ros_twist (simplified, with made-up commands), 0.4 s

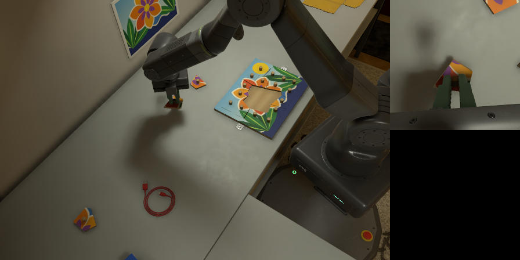R 315 -510 73, 0 0 -100, -83 56 -1, 11. Base. Camera 653 114 937, -30 -47 -83, -77 63 -8

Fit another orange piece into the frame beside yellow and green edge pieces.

twist: {linear: {x: -0.215, y: 0.171, z: 0.000}, angular: {x: 0.00, y: 0.01, z: -0.22}}
gripper: {position: 0.000}
cmd_vel: {linear: {x: 0.000, y: 0.000}, angular: {z: 0.000}}
